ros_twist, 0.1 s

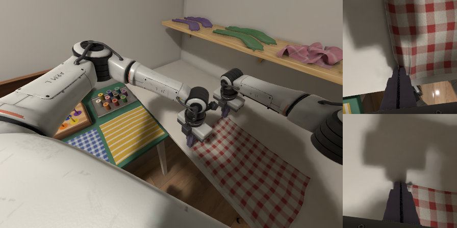R 636 -71 798, 24 -20 -95, -51 -86 5, 2. L 394 50 795, -2 -5 -100, -46 -89 5, 2. Base. Head 24 49. Camera 141 32 1279, 60 26 -76, 41 -91 0

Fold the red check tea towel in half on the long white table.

right_twist: {linear: {x: -0.031, y: -0.058, z: 0.044}, angular: {x: 0.00, y: 0.00, z: 0.00}}
right_gripper: {position: 0.000}
left_twist: {linear: {x: -0.026, y: -0.053, z: 0.046}, angular: {x: 0.03, y: -0.07, z: 0.01}}
left_gripper: {position: 0.000}
cmd_vel: {linear: {x: 0.000, y: 0.000}, angular: {z: 0.00}}
head: {pan: 0.00, tilt: 0.00}
